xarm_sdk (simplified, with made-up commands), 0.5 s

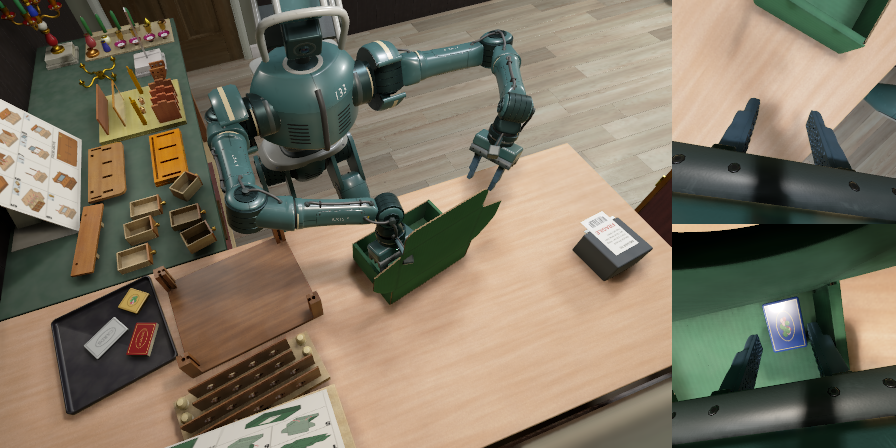R 509 32 55, 25 4 -97, 17 -99 0, 50. L 400 338 142, 10 -22 -97, -92 -40 0, 52. Base. Camera 913 -260 968, -54 19 -82, 40 92 -5
right.set_servo_cartesian([509.0, 31.7, 55.3, -180.0, -14.8, 9.8])
right.set_gripper_position(388)
left.set_servo_cartesian([399.5, 337.5, 141.6, -179.7, -14.3, -66.6])
left.set_gripper_position(399)
base.move(0.0, 0.0, 0.0)

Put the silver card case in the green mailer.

right.set_servo_cartesian([463.7, -36.0, 119.4, -180.4, -11.6, 2.3])
right.set_gripper_position(411)
left.set_servo_cartesian([399.2, 337.7, 141.8, -179.7, -14.3, -66.6])
base.move(0.0, -0.2, 0.0)
